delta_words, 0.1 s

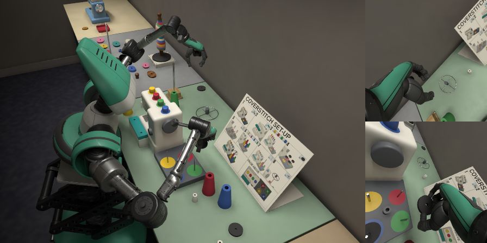R 75 859 894, 1 100 0, 31 0 95, 29, tips 17 17 107, 16 77 108, 7 45 63, -10 43 56, -22 42 51. L 60 691 1292, -1 100 0, -99 -1 -15, 39, tips 15 -20 125, 24 -73 126, 6 -74 126, -10 -40 66, -21 -39 60. Base. Camera 1008, 0 63 77, 100 0 0

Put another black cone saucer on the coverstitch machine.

R left 20 down 13 away 15 ccw 8 close 15t501512497i501489497m500500500r500500500l500500500 L right 0t500500500i500500500m500500500l500500500
